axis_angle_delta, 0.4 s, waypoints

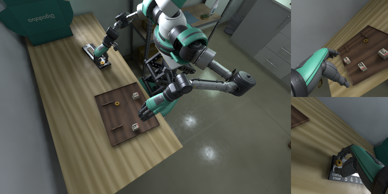R 511 -85 46, 0 1 -100, 100 6 0, 30, tips 13 24 125, 24 69 126, 6 68 125, -9 40 60, -21 40 54. L 383 416 175, 0 -1 -100, -100 1 0, 96, tips 15 12 123, 21 -106 124, 4 -106 125, -13 -107 122, -28 -104 102. Base. Camera 573 638 786, -27 -42 -86, -91 40 9

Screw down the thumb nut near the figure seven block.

right position: 0.1 -0.2 0.2; rotation: 0.00 0.00 1.00 33.3; gripper: 3.1; thumb: 0.0 0.0 0.0; index: 0.0 0.0 0.0; middle: 0.0 0.0 0.0; ring: 0.0 0.0 0.2; little: 0.1 -0.1 0.3
left position: 0.0 0.0 0.0; rotation: 0.44 0.06 0.90 0.6
base: 0.0 0.0 0.0
